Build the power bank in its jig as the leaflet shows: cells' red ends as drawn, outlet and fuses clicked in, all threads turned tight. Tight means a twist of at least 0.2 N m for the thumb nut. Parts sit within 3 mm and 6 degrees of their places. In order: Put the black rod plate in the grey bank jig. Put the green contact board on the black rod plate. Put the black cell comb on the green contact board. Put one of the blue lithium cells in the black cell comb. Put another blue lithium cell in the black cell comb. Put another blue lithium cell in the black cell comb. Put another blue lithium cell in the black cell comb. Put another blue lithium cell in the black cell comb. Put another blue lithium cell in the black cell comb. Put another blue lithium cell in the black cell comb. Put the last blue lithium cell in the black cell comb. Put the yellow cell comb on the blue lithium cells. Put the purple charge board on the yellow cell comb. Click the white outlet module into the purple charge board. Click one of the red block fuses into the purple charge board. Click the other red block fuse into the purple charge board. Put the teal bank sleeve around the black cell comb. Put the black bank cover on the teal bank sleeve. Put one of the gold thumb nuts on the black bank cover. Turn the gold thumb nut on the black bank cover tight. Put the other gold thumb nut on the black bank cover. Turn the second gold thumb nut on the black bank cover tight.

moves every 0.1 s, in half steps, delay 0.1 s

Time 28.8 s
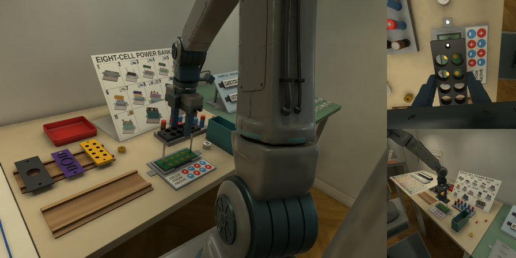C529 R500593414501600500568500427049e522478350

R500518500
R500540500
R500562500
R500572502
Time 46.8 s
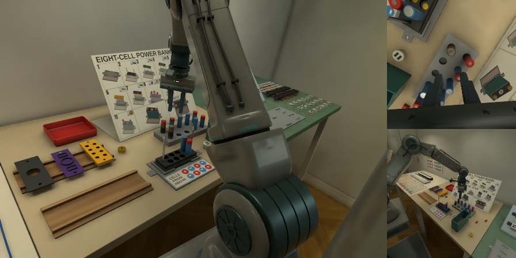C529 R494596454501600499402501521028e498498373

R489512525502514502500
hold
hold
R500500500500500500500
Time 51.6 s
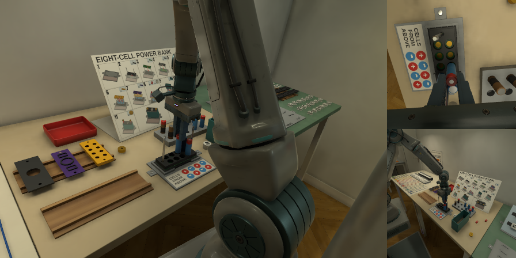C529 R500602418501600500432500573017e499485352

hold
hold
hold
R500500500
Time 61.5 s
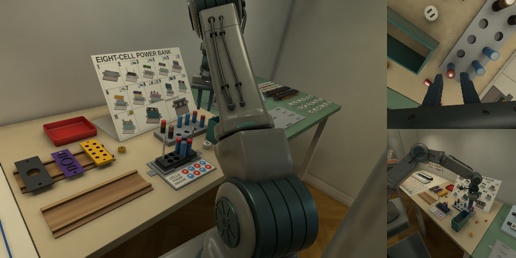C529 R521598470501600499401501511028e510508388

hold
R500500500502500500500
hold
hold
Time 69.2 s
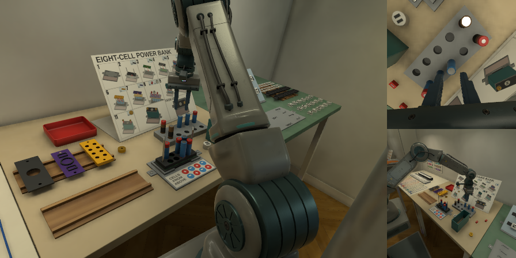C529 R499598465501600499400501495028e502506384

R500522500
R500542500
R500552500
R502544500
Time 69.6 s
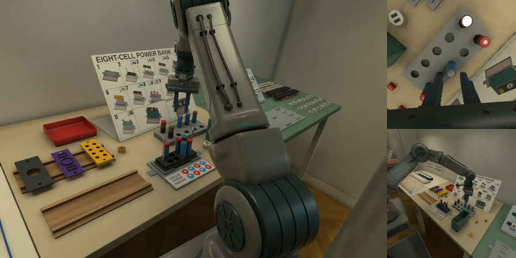C529 R499602465501600500400501495028e502508385

R502526500
hold
hold
R500498498500498500472
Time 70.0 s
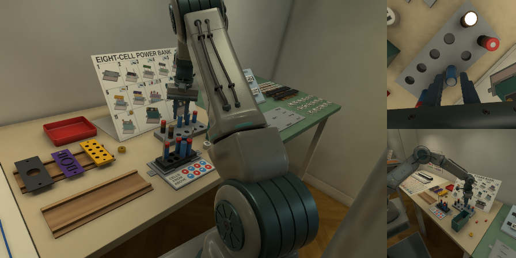C529 R499609465501600500400501495028e502510387

hold
R500500500
hold
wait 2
R500480500
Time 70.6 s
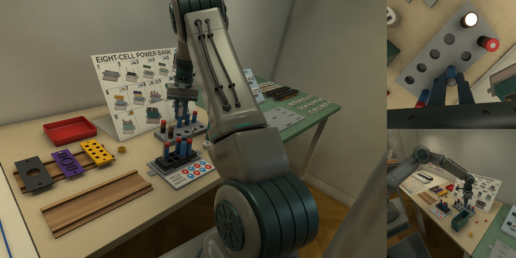C529 R499608465501600500400501494017e502510387

R500458500
R500440498e500478482
R499436490500496500500e500474478
R495438472500486500500
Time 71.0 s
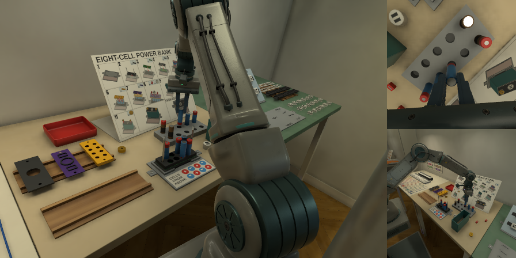C529 R499600465501600500400501494017e502507385

R497442452500476500500
R498448438498468500500
R497454430498464500500
R494464426500464500500
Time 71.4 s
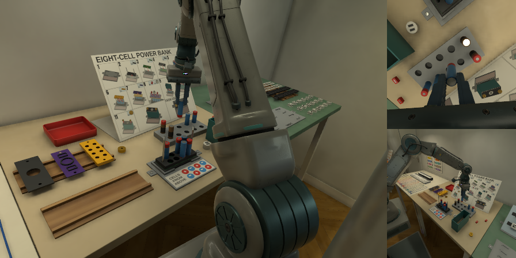C529 R499588455501600500403501476017e504497375

R494470422500464500500
R496480420498462498500
R496490420498462498500
R496500418500464500500
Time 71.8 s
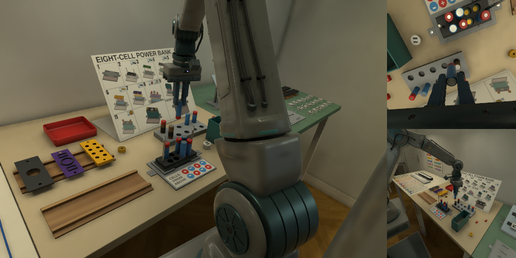C529 R497583439501600500413501451017e508487362

R495504416500464500500
R495506414498464500500
R495508414498464500500
R495508414500462500500
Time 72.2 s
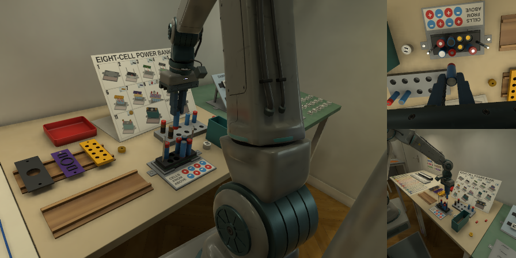C529 R496584422501600500428501430017e513480350

R496508418500464500500
R496514438498474500500
R498520464498484500500
R498516484
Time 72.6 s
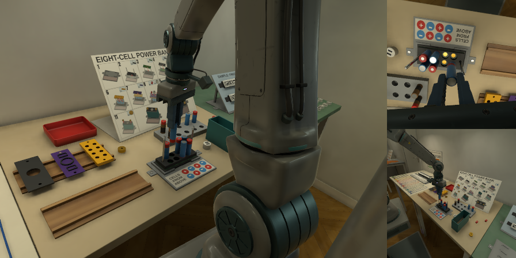C529 R495586407501600500446500416017e518475340

hold
hold
hold
R500516502
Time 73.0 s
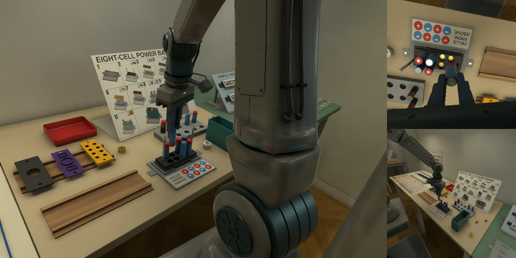C529 R495588406501600500447500415017e518475340

R498534502
R498552502
R500558500
R502548500
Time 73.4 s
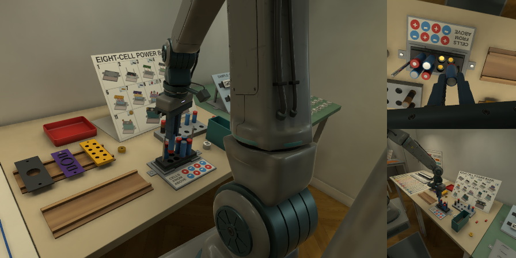C529 R495596406501600499447500415017e515477343

R500530500
R500520500
R500518500
R500520500
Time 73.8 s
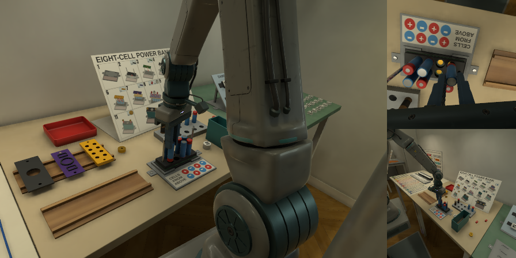C529 R495602406501600500447500415017e513479348

R500518500
R500512500
hold
hold
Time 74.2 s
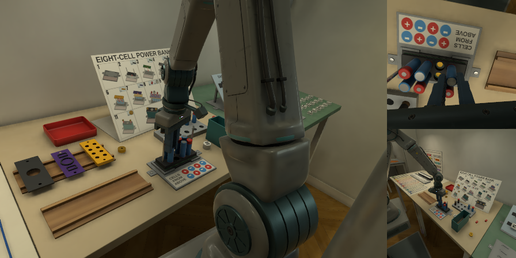C529 R495605406501600500447500415017e511480350

R500500500500500500510
R500500500500500500506
hold
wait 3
R500478500
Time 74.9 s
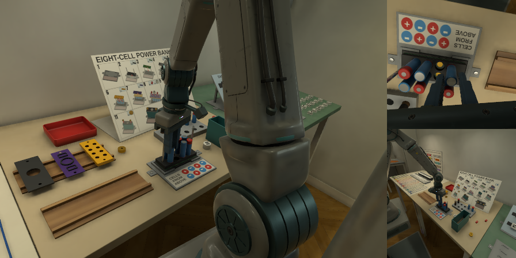C529 R495605406501600500447500415023e511480350

R500458500
R502442504
R508444515500496500500
R516464543500492500500
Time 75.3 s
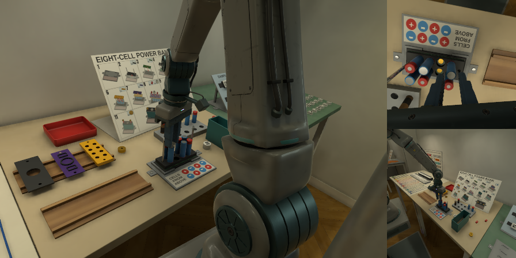C529 R495598406501600500447500415023e514478346

R529488571500486500500
R535504591500482498500
R540506598500482500505
R540508598500482500500
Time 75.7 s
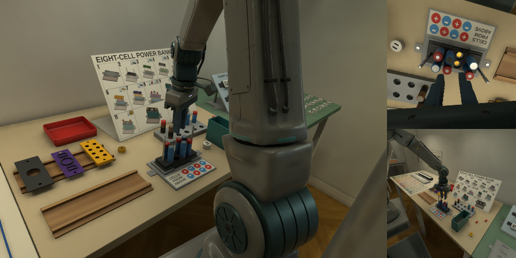C529 R500594419501600500455500411023e515480352

R540510598500480500500
R532510601500480500500
R526508602502480500500e497546571
R513508603502480500500
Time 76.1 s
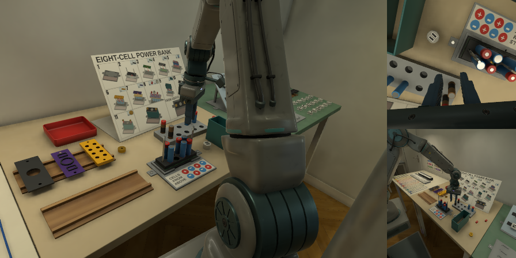C529 R508596439501600499468499405028e515488367

R498508603502480500500
R488508600500482500500
R481508592502484500500
R481506574502488500500
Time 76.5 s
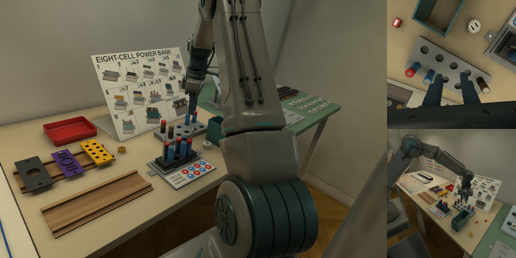C529 R509597460501600499481499402028e514500382

R485504552502490500500
R493502527
hold
hold
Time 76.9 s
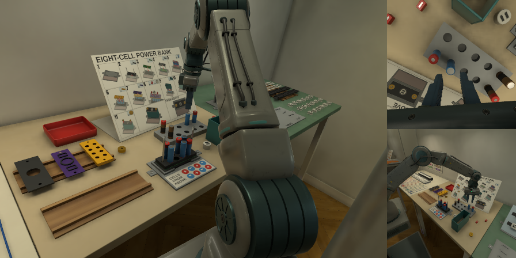C529 R506598472501600500488500401028e514509390

hold
R502514500
R502528500
R500536500
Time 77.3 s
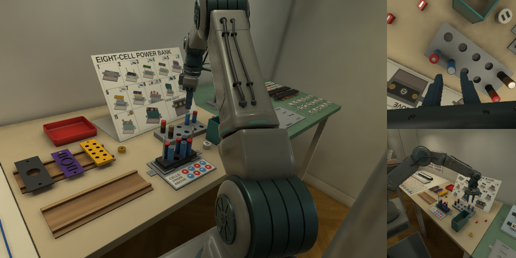C529 R506599472501600500488500401028e514509390

R500536500
R500532500
R502528498
R500516498
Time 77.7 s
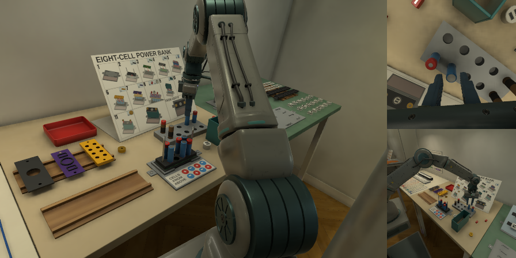C529 R506606472501600500488500401028e513512392

hold
hold
R500500500500500500472
hold
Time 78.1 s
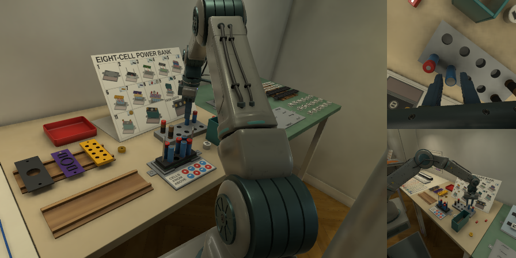C529 R506608472501600500488500401028e513512392

hold
hold
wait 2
R500476500
R500454496500498500500
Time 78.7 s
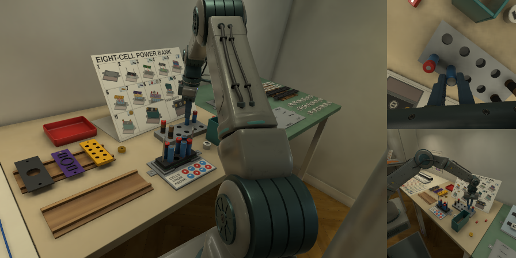C529 R506608472501600500488500401017e513512392

R496446476500490500500
R491456451500478500500
R487466427500468500500
R485470413500464500500
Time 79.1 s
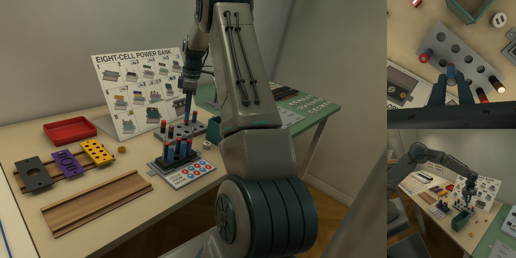C529 R505599465501600500498500400017e514505387

R483474407500460500500
R482476405498460500500
R482476405498460500500
R484476407500460498500
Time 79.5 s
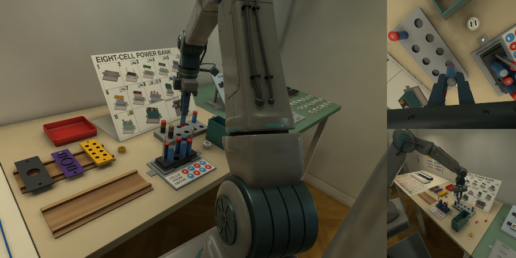C529 R501593446500600501526500403017e516492373

R483476407500460498500
R482476405498460500500
R483476407498460500500
R485478411498462500500
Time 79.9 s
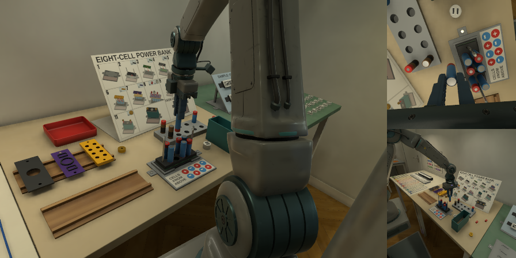C529 R498589427501600501553500415017e519482358

R489492431498470500500
R494506456498480500500
R496508482
R497502494500498500500
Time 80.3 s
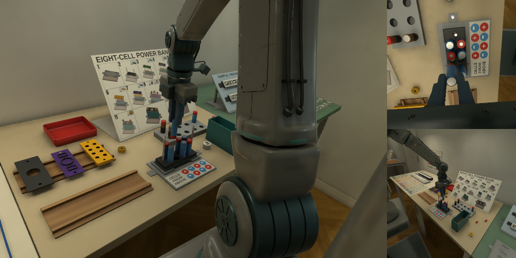C529 R496588414501600500568500427017e521477348

hold
R500500500
R500504500
R500518500498500498500
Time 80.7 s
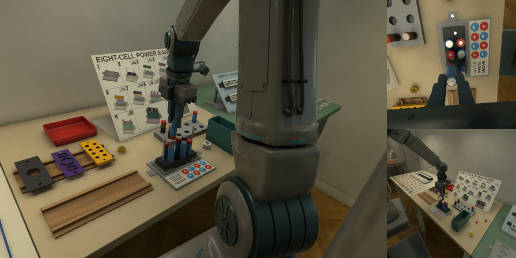C529 R495588414500600500568500427017e521477347

R500534500
R498550502498500498500
R500558500
R500548500
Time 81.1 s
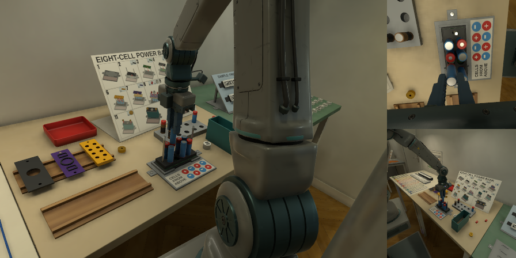C529 R495595414502600499568498427017e520479352

R500532500
R500520500
R500520500
R500520500
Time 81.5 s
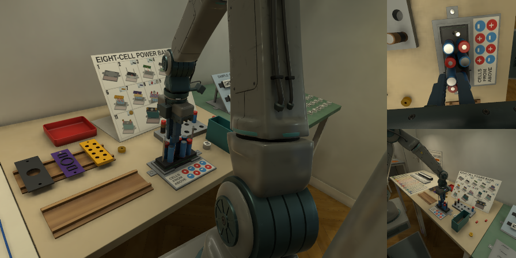C529 R495602414502600499568498427017e518481356

R500520500
hold
R500504500
hold
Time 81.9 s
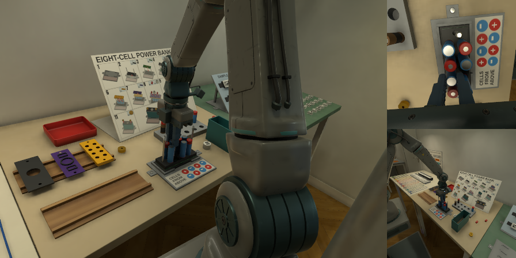C529 R495605414502600499568498427017e517482359

hold
R500500500500500500510
R500500500500500500506
hold
hold
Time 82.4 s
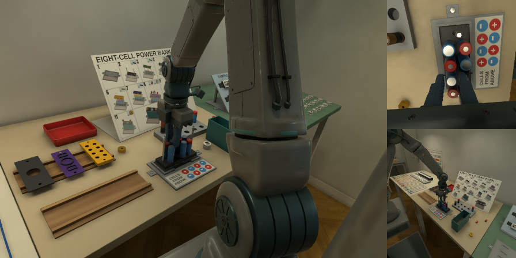C529 R495605414502600499568498427023e517482359

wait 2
R500478500
R502460504
R509458525
R513472551
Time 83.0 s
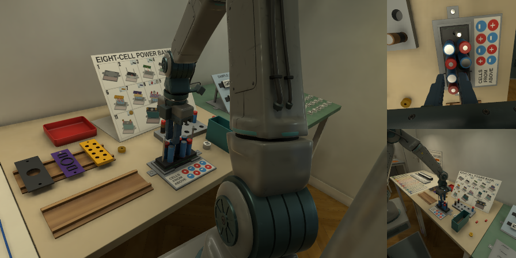C529 R495601414502600499568498427023e518481356

R520486580500500500500e496520537
R526494598500500500505
R529498604
R531498607
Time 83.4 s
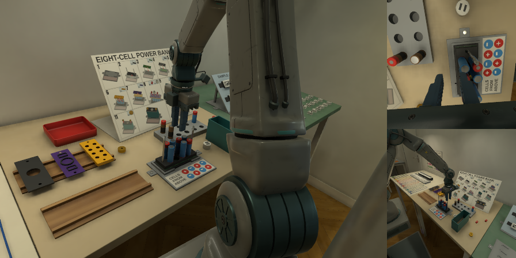C529 R499597429502600499568498427028e518485363

R531496605
R529498606
R529498606502500502500
R529498606
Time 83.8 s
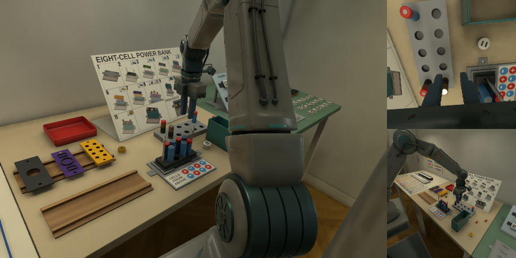C529 R506597451502600499568498427028e520494377

R528498600
R526500594
R522498576502498500500
R515498553
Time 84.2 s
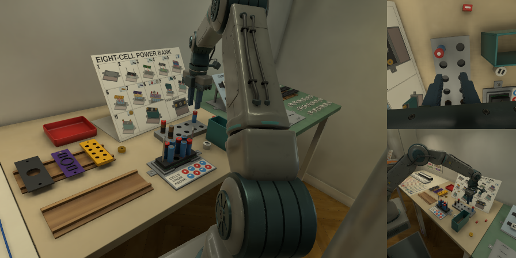C529 R511597472501600499568499427028e522507390

R507498527502500500500
hold
hold
hold
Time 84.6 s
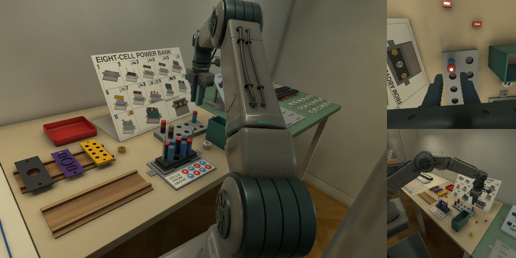C529 R513596479501600499568499427028e523514395

R500514500
R500528500
R500538500
R500536500
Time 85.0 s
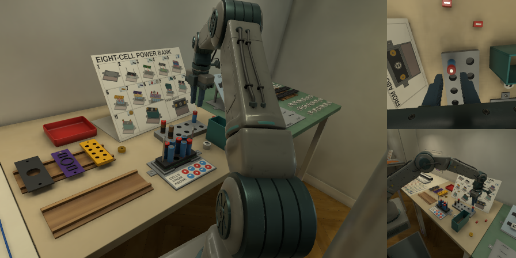C529 R513599479501600500568499427028e523514395

R500534498
R500526500
R500516500
hold
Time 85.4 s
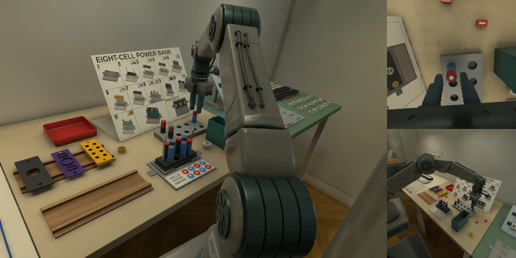C529 R513606479501600500568499427028e523517397

hold
R500500500500500500472
hold
hold
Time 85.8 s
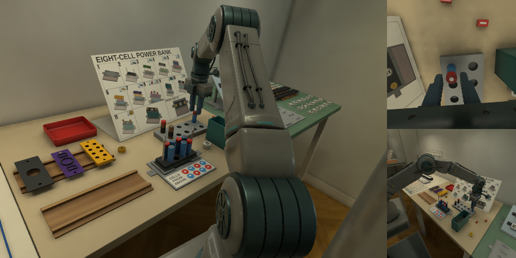C529 R513607479501600500568499427018e523517397

hold
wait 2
R500478500
R500458496
R496448478
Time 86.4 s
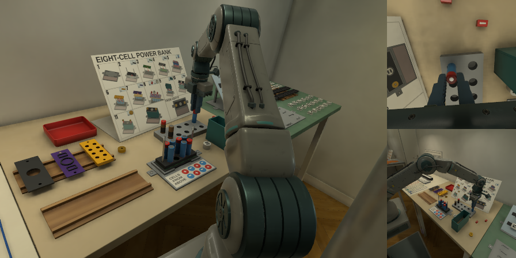C529 R513604479501600500568499427017e523517397

R492454457
R485462429
R481468407
R479470396
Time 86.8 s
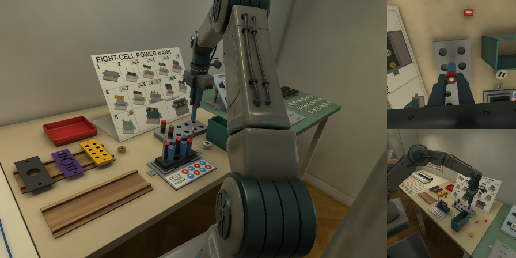C529 R511596468501600500568500427017e523506389

R479470396
R479472396
R479472396
R479470396
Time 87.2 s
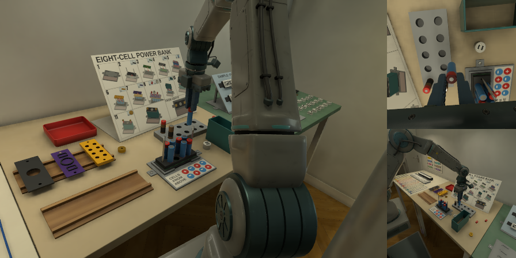C529 R507590447501600500568500427017e522491373

R479470396
R479472396
R479474398
R482478401
